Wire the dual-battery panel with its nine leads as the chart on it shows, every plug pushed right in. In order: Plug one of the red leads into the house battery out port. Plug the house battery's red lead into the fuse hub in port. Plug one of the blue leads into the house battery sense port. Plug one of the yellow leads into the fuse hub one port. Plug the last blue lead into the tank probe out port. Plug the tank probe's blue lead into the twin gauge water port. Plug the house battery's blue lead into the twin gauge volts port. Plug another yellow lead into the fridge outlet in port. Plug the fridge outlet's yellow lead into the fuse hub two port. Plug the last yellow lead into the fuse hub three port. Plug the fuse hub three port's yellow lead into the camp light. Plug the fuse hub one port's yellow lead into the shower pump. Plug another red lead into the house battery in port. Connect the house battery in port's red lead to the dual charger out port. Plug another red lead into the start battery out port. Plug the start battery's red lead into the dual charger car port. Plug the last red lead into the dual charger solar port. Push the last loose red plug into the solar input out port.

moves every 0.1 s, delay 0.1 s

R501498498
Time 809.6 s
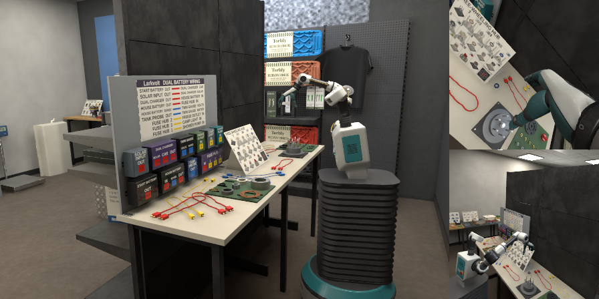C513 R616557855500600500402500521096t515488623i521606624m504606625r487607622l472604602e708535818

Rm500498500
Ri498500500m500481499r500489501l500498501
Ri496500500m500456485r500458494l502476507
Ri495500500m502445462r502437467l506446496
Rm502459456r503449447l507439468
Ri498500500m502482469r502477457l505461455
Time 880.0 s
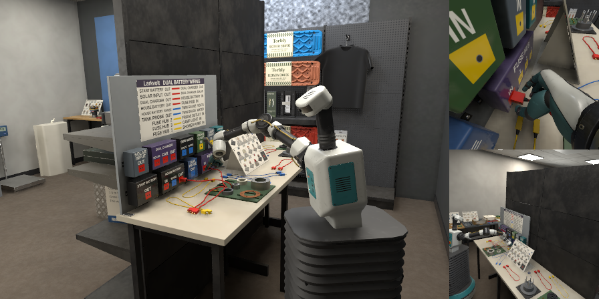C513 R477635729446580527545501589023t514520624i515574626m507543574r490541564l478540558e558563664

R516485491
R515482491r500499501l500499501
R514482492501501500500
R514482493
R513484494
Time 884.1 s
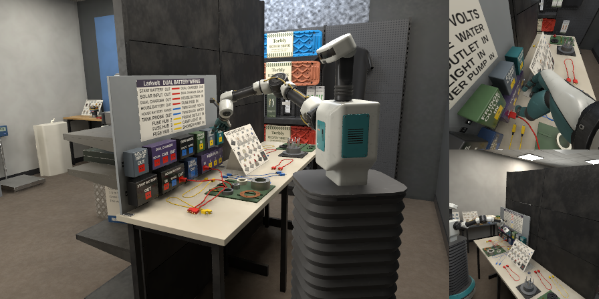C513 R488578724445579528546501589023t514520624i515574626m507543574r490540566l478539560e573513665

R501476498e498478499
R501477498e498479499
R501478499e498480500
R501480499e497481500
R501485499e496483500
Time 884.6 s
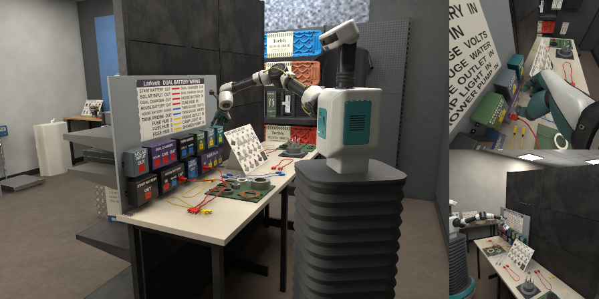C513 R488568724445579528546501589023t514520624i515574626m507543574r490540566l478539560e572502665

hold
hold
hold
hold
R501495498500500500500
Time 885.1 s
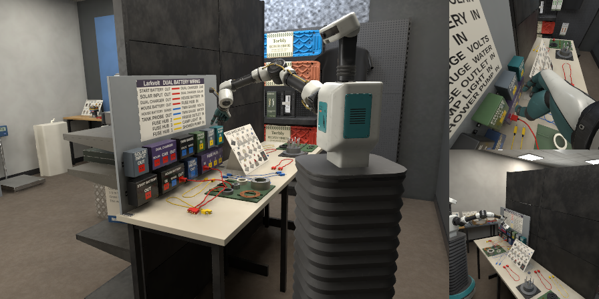C513 R487566724445579528546501589023t514520624i515574626m507543574r490540566l478539560e571497664

R502496498
R501497498
R500499498499500502500
R498499498497501506500
R497500498494502510500
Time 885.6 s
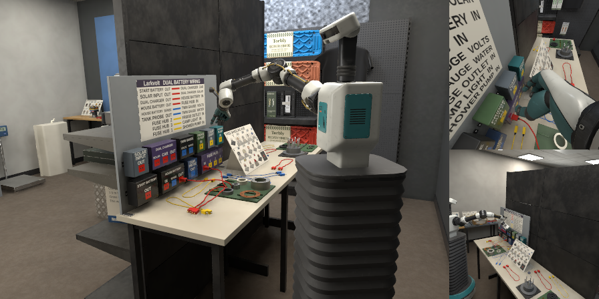C513 R487566723444579527546503589023t514520624i515574626m507543574r490540566l478539560e572497665

R496502497491502514500
R493502496489503518500
R491501496486505523500
R489500495484506527500
R488498495481507531500
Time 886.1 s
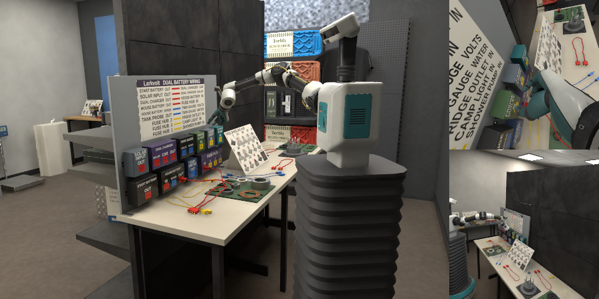C513 R483567722425564518547532582023t514520624i515574626m507543574r490540566l478539560e576500668

R486495495478508534500
R486491495475510537500
R487487497473512540500
R489483498470513543500
R491479501467514546500
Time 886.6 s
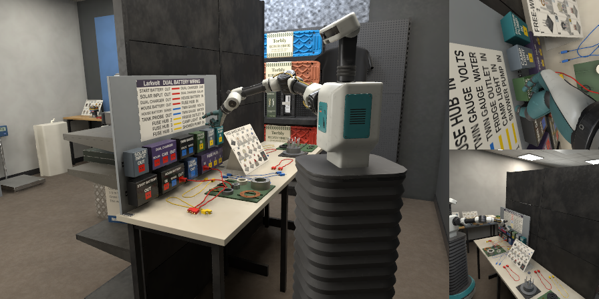C513 R474562721403517516523582552023t514520624i515574626m507543574r490540566l478539560e585509674

R495477505465515547500
R500476509463516549500
R506476512461516551500
R512478515459517552500e516551503
R518483517459517552500e513552499
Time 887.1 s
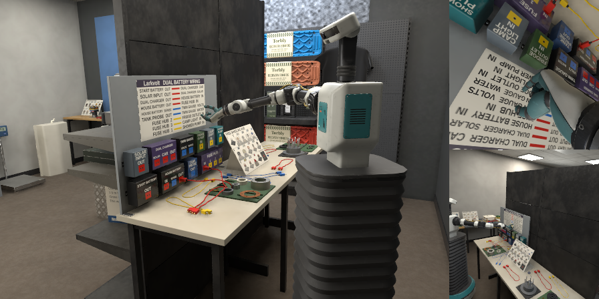C513 R474550728422462550454589495023t514520624i515574626m507543574r490540566l478539560e593526679

R523489519459517553500
R527496520459517554500
R530504520459516553500
R532514518461517553500
R533522515463517551500
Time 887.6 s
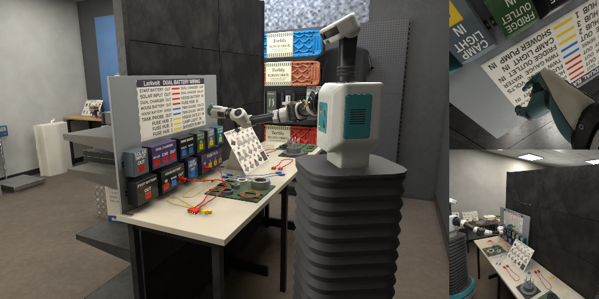C513 R488549741478471593403508479023t514520624i515574626m507543574r490540566l478539560e597549677

R532531510465518549500
R530536505467518547500
R528543500469520545500
R525546494471520542500
R521547489474520537500
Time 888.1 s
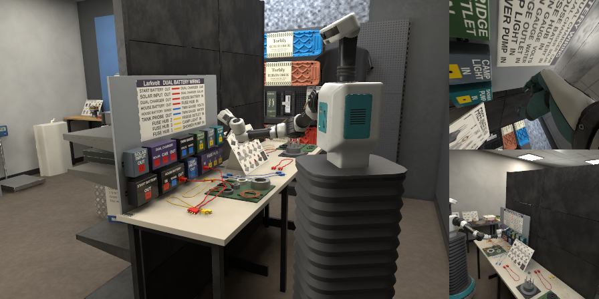C513 R503569745510527596428436526023t514520624i515574626m507543574r490540566l478539560e593568669

R517546484477520534500
R514544480479520530500
R511541477481519526500
R508537476484517522500
R506532476486516518500
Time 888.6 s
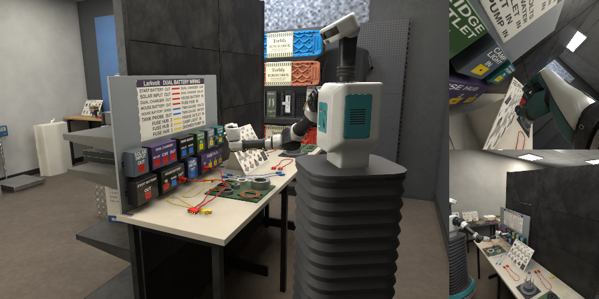C513 R511593736513567573481429568023t514520624i515574626m507543574r490540566l478539560e586581659

R505527477488514515500
R503522479490512512500
R502517482492509509500
R502511487494507506500
R501506491496505504500
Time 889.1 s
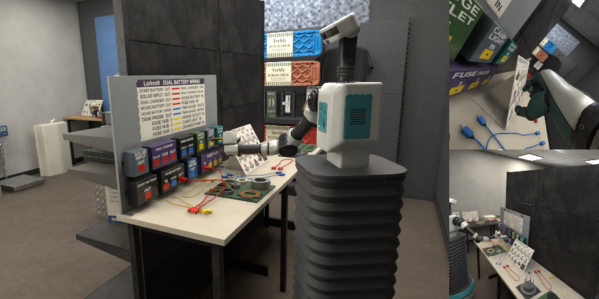C513 R512606726510581558510441580023t514520624i515574626m507543574r490540566l478539560e581586652

R501502495
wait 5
R500498499
hold
hold
R497500493500499502500t500502500i500495499
R493502485500499504500t500505500i500494499
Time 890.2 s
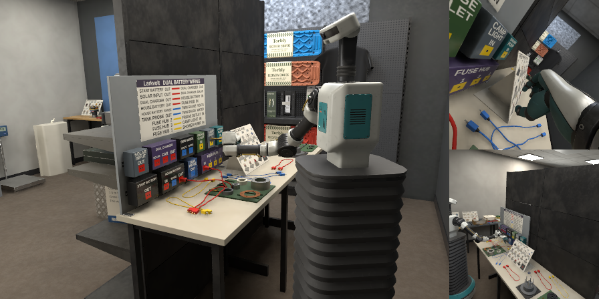C513 R512607725510583555514444581023t514520624i515574626m507543574r490540566l478539560e580587650

R487505475499498507500i500495500
R483506467498497509500t501504499i501496499
R479508457496495513500t501510498i501490498m500500498r500501498l501501498
R478509451496495515500t500502500i500497500m499500500r500501500l501500500
R480509453495495515500t500506499i500494499m500500499r500500499l500501498
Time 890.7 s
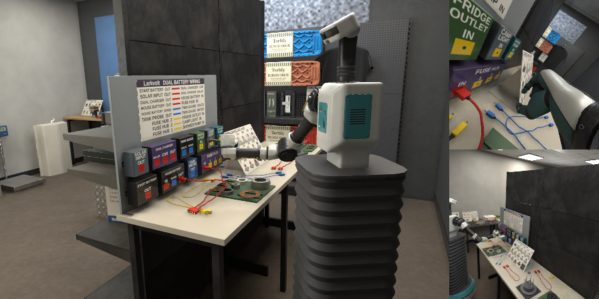C513 R505610712497585553517448584012t515527624i516565624m507543573r490540565l479539559e580592644

R483507459495496513500t499496501i499506501m500500502r500500501l500500501
R487504469496497510500t500496501
R491502478497498507500r500500501
R496500488
R499499495
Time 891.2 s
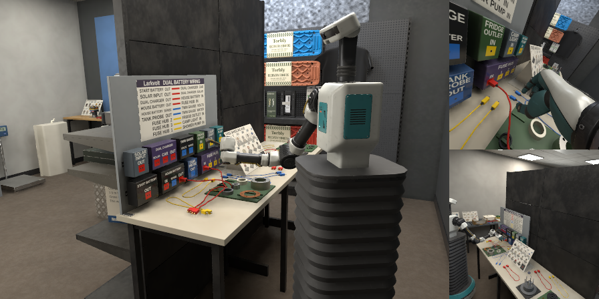C513 R496614694477586546522458588014t515526624i515567625m507543575r490541566l479539560e580598635

R501499498499500500500
hold
hold
hold
B501497495
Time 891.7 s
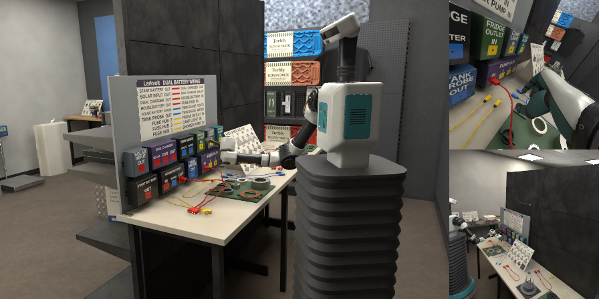C513 R496614693476586545522460589015t515526625i515568625m507543575r490540566l479539560e580598635

B502487482
R500499501 B504474464
B505463449
B506458441
B506456439
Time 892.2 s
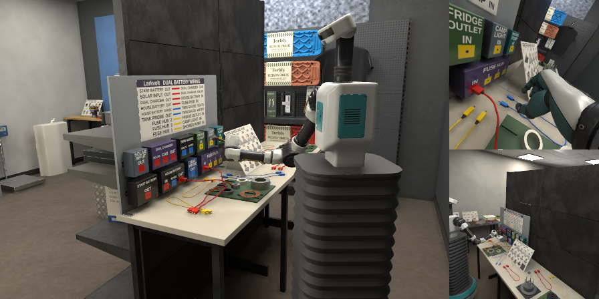C513 R508614711481586547530459586015t515526625i515568625m507543575r490540566l479539560e586598647

R501497498 B506460445
B504470459
B502483476
hold
R500496494501500500500
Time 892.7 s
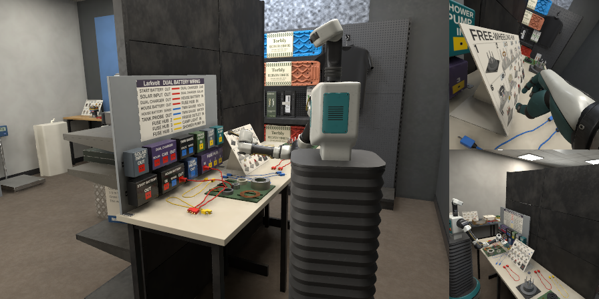C513 R534615747489586549544460580015t515526625i515568625m507543575r490540566l479539560e600599667

hold
hold
hold
hold
hold
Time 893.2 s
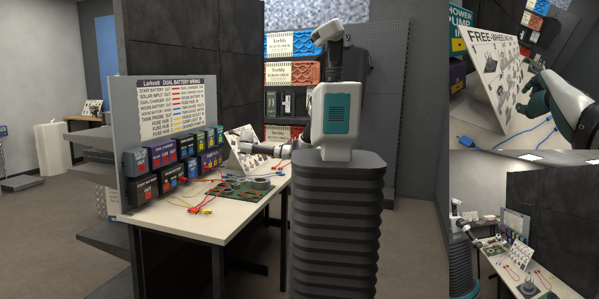C513 R534614745489586550544459580015t515526625i515568625m507543575r490540566l479539560e600598668

hold
hold
R500498498
hold
R498501498499499501500
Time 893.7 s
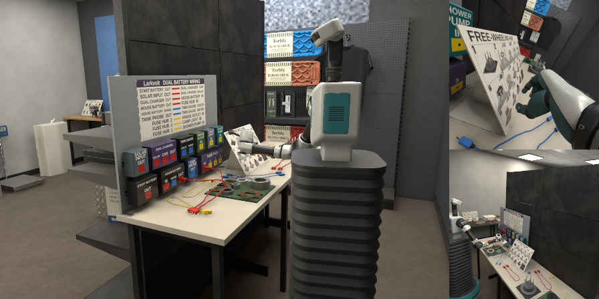C513 R534614745489586550544459580015t515526625i515568625m507543575r490540566l479539560e600598668

R494504494499498504500
R487509488497497507500
R481515481495496511500
R475520476493494515500
R470527470491493518500
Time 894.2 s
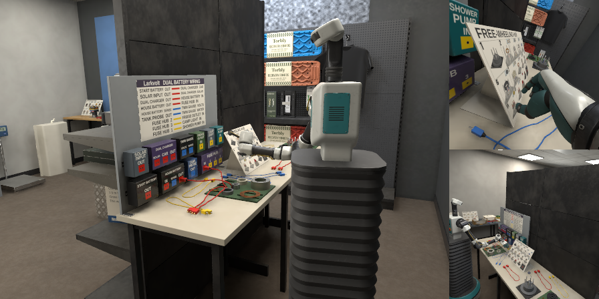C513 R529618742480587546544466583015t515526625i515568625m507543575r490540566l479539560e600600665

R470527468490493519500
R472524469490494518500
R478518475491496514500
R485513481493497510500
R491508487495498507500
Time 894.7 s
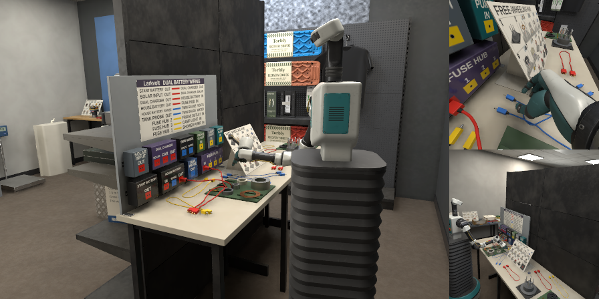C513 R515630727452583529542493590015t515526625i515568625m507543575r490540566l479539560e600604656

hold
hold
hold
R494505503500500499500
R487512507500501499500
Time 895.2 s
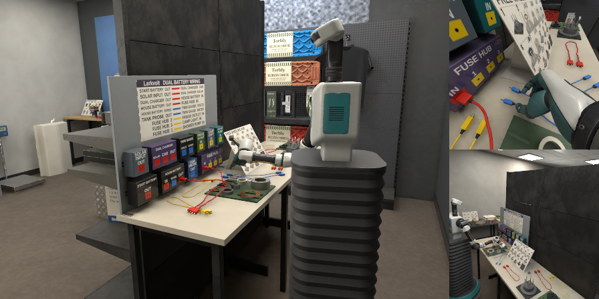C513 R512633724446581524541499591015t515526625i515568625m507543575r490540566l479539560e600605655

R482516510500501499500
R481516510500501499500
R482516510500501499500
R483516508
R490516505
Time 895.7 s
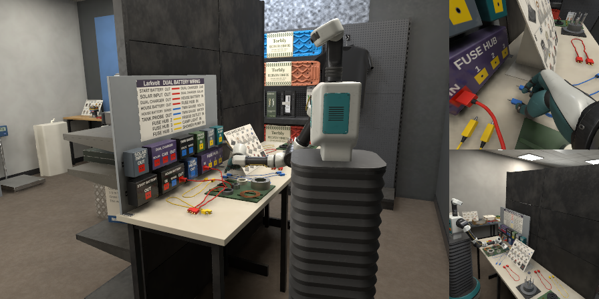C513 R504641729449582525542499591015t515526625i515568625m507543575r490540566l479539560e590602654

R496516502
R500514500
R501511499
R501507498
R501504498
